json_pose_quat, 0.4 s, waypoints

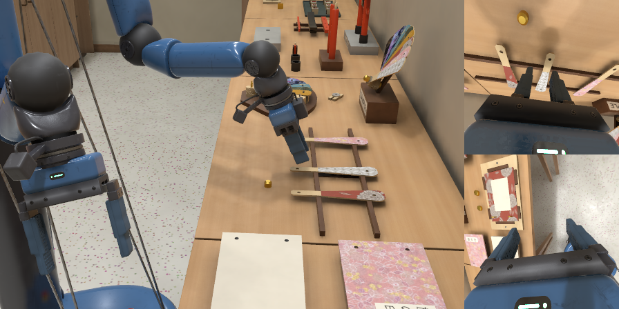R 355 -473 992, 31 -29 -91, -93 -30 -22, 94. L 556 94 883, 40 6 -91, -14 99 1, 36. Base. Camera 679 -992 1435, -22 86 -46, 97 25 0
{"right": {"position": [0.355, -0.473, 0.992], "rotation": [0.023, 0.778, -0.590, 0.214], "gripper": 0.094}, "left": {"position": [0.556, 0.094, 0.883], "rotation": [0.206, -0.069, 0.976, 0.018], "gripper": 0.036}, "base": [0.000, 0.000, 0.000]}

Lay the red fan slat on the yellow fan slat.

{"left": {"position": [0.590, 0.010, 0.876], "rotation": [0.205, -0.086, 0.975, 0.017]}}
